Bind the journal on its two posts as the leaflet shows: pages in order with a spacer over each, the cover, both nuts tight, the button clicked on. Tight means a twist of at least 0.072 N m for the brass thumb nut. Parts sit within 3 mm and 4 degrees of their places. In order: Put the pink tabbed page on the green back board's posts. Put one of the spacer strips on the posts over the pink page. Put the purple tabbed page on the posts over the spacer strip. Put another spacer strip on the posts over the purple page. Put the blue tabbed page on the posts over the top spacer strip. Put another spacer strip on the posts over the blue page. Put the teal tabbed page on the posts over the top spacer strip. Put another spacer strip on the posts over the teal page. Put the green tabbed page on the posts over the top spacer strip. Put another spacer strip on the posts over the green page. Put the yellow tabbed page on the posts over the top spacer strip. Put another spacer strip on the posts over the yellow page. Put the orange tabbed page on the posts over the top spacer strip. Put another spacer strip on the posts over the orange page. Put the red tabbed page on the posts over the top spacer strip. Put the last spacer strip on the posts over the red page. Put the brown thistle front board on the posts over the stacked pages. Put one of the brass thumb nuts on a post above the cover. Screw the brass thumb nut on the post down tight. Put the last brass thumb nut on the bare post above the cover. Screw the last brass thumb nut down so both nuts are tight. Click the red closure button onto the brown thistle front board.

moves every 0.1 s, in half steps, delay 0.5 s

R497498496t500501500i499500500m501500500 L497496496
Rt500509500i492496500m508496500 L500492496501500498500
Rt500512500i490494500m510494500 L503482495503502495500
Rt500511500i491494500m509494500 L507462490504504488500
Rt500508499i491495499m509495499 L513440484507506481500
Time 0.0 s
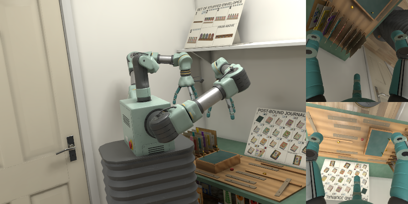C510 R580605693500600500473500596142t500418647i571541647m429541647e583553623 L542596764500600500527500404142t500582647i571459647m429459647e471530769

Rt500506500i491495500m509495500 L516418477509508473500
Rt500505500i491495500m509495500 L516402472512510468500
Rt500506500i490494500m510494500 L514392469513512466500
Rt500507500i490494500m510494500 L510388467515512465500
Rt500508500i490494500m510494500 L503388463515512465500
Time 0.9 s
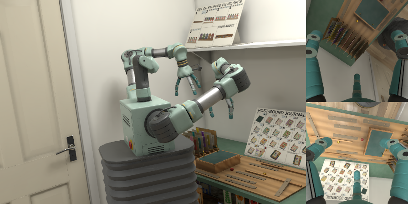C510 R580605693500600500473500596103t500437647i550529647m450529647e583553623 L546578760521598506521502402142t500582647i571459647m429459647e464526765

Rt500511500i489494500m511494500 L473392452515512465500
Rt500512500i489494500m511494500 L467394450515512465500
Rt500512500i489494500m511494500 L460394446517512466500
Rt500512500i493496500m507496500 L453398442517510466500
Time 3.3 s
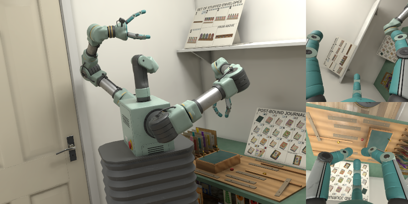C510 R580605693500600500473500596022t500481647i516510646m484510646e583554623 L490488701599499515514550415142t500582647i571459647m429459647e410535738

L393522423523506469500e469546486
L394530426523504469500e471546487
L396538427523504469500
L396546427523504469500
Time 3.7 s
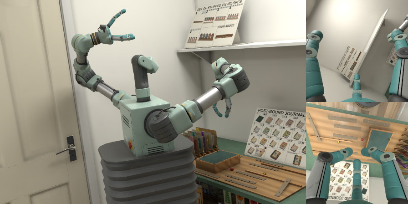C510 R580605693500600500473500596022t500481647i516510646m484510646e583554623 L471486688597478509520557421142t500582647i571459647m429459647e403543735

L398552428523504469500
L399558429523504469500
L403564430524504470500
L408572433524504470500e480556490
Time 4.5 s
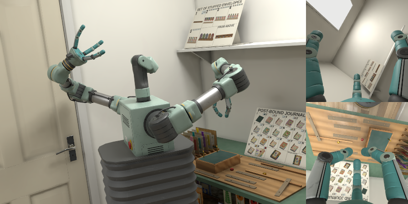C510 R580605693500600500473500596022t500481647i516510646m484510646e583554623 L434498663582443494541565436142t500582647i571459647m429459647e391561729

L463544468512500486500
L478526482506500492500
hold
hold
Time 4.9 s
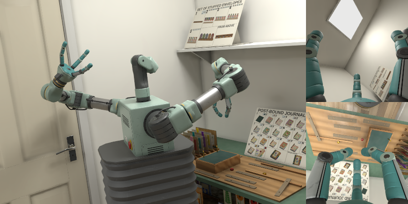C510 R580605693500600500473500596022t500481647i516510646m484510646e583554623 L420509653571432485550566444142t500582647i571459647m429459647e388571727

hold
hold
hold
R496496495 L496498494
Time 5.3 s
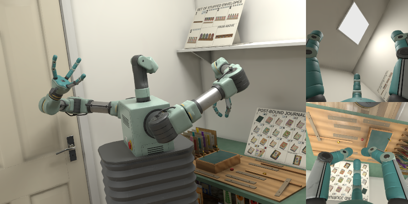C510 R580605693500600500473500596022t500481647i516510646m484510646e582554623 L410520646562425477558564450142t500582647i571459647m429459647e386578726

R496494494 L496496494
L497496492
hold
hold
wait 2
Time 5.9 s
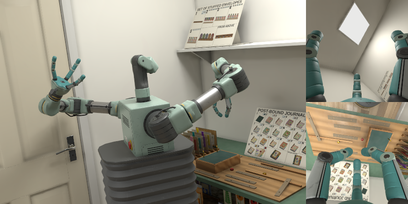C510 R580605693500600500473500596022t500481647i516510646m484510646e582554623 L410521645562425477558564450142t500582647i571459647m429459647e386578726

B501503506
B502507518
B504513532
B506519546
B507525557
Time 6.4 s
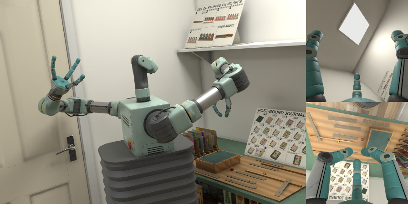C510 R580604692500600500473500596022t500481647i516510646m484510646e582553623 L410520645562425477558564450142t500582647i571459647m429459647e386578725

B508529567
B508532574
B508534580
B508534581
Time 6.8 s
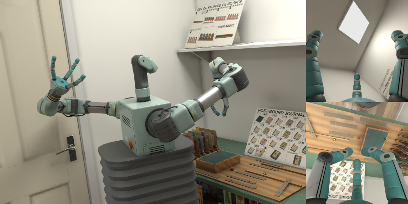C510 R578604698500600500469500595022t500481647i516510646m484510646e583553630 L410520643563425480561564452142t500582647i571459647m429459647e383578724

B509534580
B509532576
B508529569
B506525560
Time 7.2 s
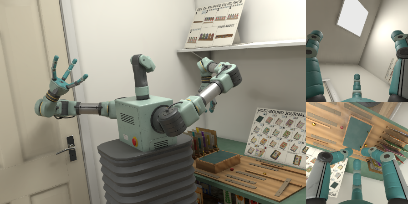C510 R564604732500600500450500586022t500481647i516510646m484510646e584553660 L411520644566425493569564466142t500582647i571459647m429459647e370578717

B505521548
B504515536
B503509521
L504498493502500501500
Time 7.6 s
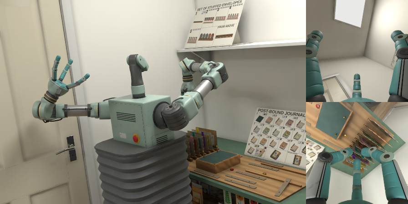C510 R541604763500600500432500573022t500481647i516510646m484510646e576553697 L411521643566425508575564482142t500582647i571459647m429459647e355578705

hold
hold
hold
hold
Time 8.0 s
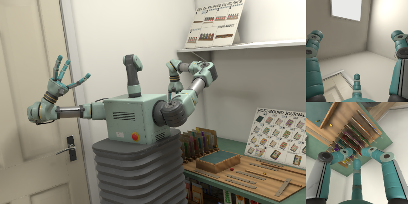C510 R526604776500600500424500565022t500481647i516510646m484510646e567553719 L411521642564425516577564491142t500582647i571459647m429459647e347578695

R500510500503490499500
R506524501504476500500 L499498497
R514552503507450499500
R521578506510426498500
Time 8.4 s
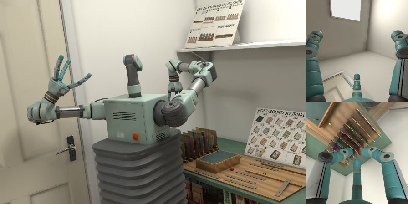C510 R525604777500600500423500564022t500481647i516510646m484510646e567553722 L412520641564425516576564492142t500582647i571459647m429459647e347578694

R526606511514402498500
R529624513517386497500
R529630515517380497500
R527624514517384497500
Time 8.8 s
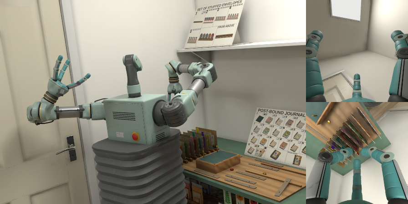C510 R525607778500600501418499557022t500481647i516510646m484510646e567554722 L411520642564425516577564492142t500582647i571459647m429459647e346578695

R523604512514402498500 L500500496
R519582507513422497500
R513558502508452497500
R505540498505474498500
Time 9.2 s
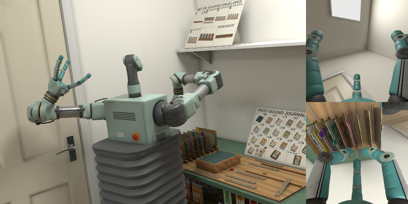C510 R530626781498600509400498501022t500481647i516510646m484510646e574565721 L412520642564425516576564492142t500582647i571459647m429459647e346578695

R501522498
hold
hold
hold
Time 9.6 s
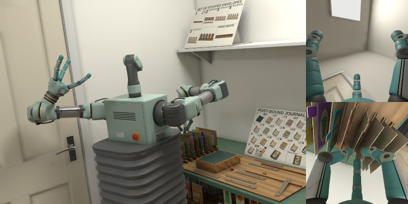C510 R534644783493599515416502446022t500481647i516510646m484510646e579578719 L412520642564425516576564492142t500582647i571459647m429459647e346578695

R501504498
R500512500t500505500i497498500m503498500
R499524502t500506500i496498500m504498500
R497532501t500506500i496498500m504498500
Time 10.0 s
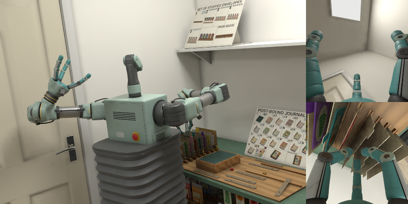C510 R534649784492598515420503440022t500481647i516510646m484510646e580582719 L411521642564425516577564492142t500582647i571459647m429459647e346578695

R497530501502500501500t500506500i496497500m504497500
R498524499t500506500i496497500m504497500
R500510500t500506500i496497500m504497500
Rt500506500i496498500m504498500
Rt500500499i495497500m500500499
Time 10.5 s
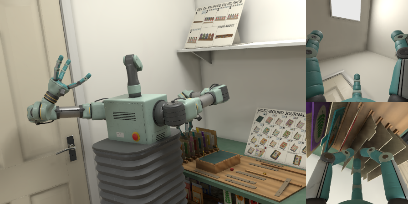C510 R534652784492599515420503440015t500486647i514508646m486508646e580583719 L412520642564425516576564492142t500582647i571459647m429459647e346578695

Rm499500500
Rt500504498i498498499m502498499
Rt500513494i489493492m513492493
Rt500521488i480487483m523487484
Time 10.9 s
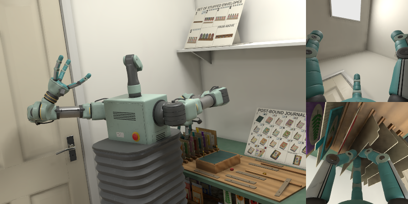C510 R533656785492598516420503440005t500491648i510506647m490506647e580587720 L411520642564425516576564492142t500582647i571459647m429459647e346578695

Rt500525484i473482476m527483478
Ri475483477
R500488496i475483478
R500472496
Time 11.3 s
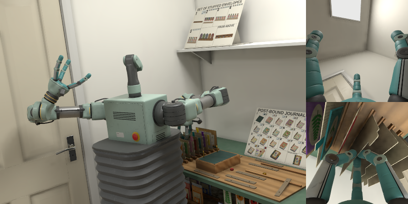C510 R534656785492598516420503440003t500491647i507505647m491506647e580587720 L411520642564425516576564492142t500582647i571459647m429459647e346578695

R504452493501500503500i476483479
R509436487506500505500
R520424474514500512500
R531418457522500518500
R543408441530500524500
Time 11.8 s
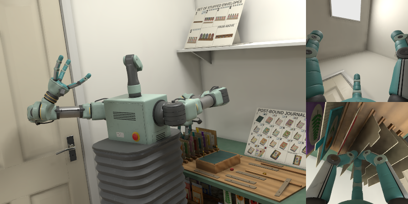C510 R533655785492598516420503440000t500494646i505505646m494505645e580587720 L411520642564425516576564492142t500582647i571459647m429459647e346578695

R552398428537500528500
R558392422540502532500
R559390420542502532500
R556404421537506537500
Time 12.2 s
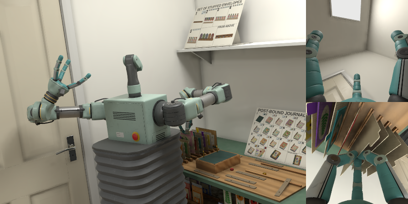C510 R535645782488597521420503440000t500494646i505505646m494505645e583582716 L411521642564425516577564492142t500582647i571459647m429459647e346578695

R555430423530512542500
R555468423516522553500
R555508423502534562500
R555540423491542571500
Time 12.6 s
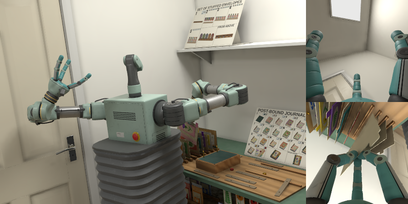C510 R544627771472587542419502442000t500494646i505505646m494505645e599582693 L412520641564425516576564492142t500582647i571459647m429459647e346578695

R553562422486546576500i475483478
R553570422482548579500
R551574423482550580500
R551572423480550579500
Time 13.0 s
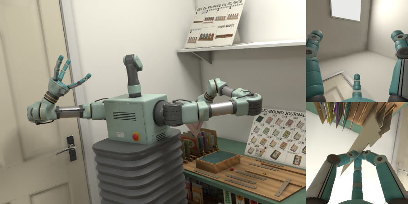C510 R553615758456569558415489449000t500494646i505505646m494505645e608590665 L412521641564425516576564492142t500582647i571459647m429459647e346578695

R551572423480550579500
R550570424481548578500
R549570426482548576500
R542562434483544568500
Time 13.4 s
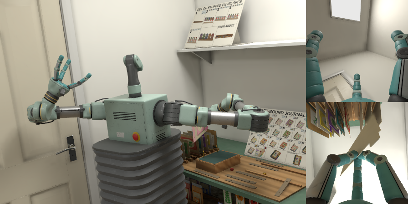C510 R563625744446551567419447476000t500494646i505505646m494505645e606603639 L412520641564425516576564492142t500582647i571459647m429459647e346578695

R534552446487536556500
R523546464492524538500
R511550483495512522500
R503544495
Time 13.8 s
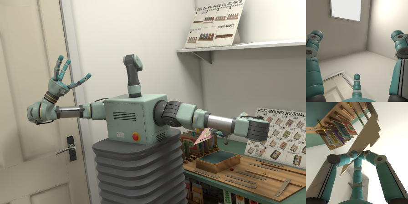C510 R572638730448534579451413505000t500494646i505505646m494505645e599607617 L412520641564425516576564492142t500582647i571459647m429459647e346578695

R497528501500502504500
R497510501
hold
hold
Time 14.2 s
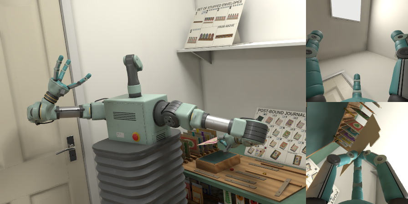C510 R578648721456524587483403519000t500494646i505505646m494505645e594606607 L412521641564425516576564492142t500582647i571459647m429459647e346578695

hold
hold
R498498504
R498498508
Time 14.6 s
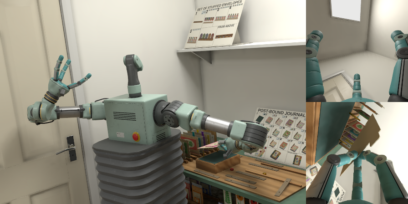C510 R578653721457523587487403519000t500494646i505505646m494505645e593610607 L412521641564425516576564492142t500582647i571459647m429459647e346578695

hold
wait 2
R497498501
R497500501499500497500
R497506501
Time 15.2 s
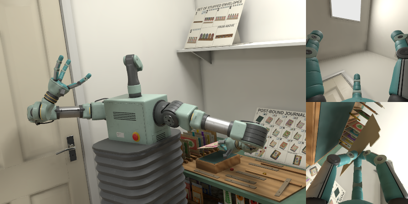C510 R578653721457523587486403519000t500494646i505505646m494505645e593610607 L412521641564425516576564492142t500582647i571459647m429459647e346578695

R497510501
R498516499499500497500
R498516499
R498514499499500497500
R497514501
R497516501
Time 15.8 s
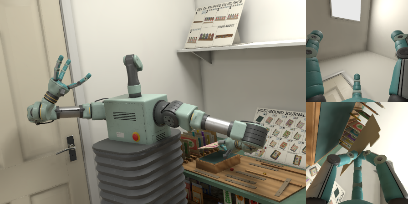C510 R578653722457524587486403519000t500494646i505505646m494505645e593610607 L412521641564425516576564492142t500582647i571459647m429459647e346578695

R499520502
R499526502
R499532502
R496538503
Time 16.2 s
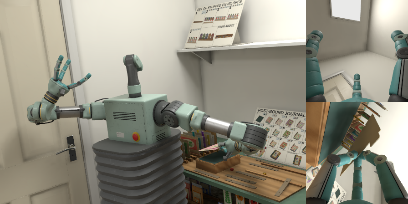C510 R578656721457525587484403520000t500494646i505505646m494505645e593612608 L412521641564425516576564492142t500582647i571459647m429459647e346578695

R499534502
R497524501
R499512502
hold
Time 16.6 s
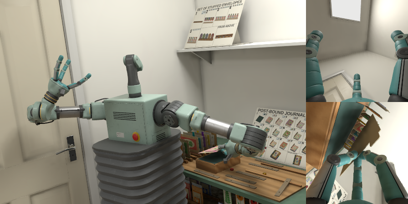C510 R578660721457525587484403520000t500494646i505505646m494505645e593614608 L412521641564425516576564492142t500582647i571459647m429459647e346578695

hold
hold
Rt500518489i480487484m519487485
Rt500506497i493495496m507495496
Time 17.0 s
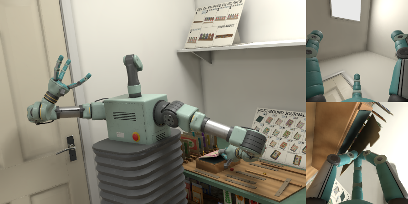C510 R578665721457525587484403520000t500494646i505505646m494505645e592618610 L412521641564425516576564492142t500582647i571459647m429459647e346578695

Rt500499500i501500500m499500500
Rt500498500i502501500m498501500
Rt500497499i503501499m498501499
Rt500497499i503502499m497502499
Rt500493499i505502500m496501500
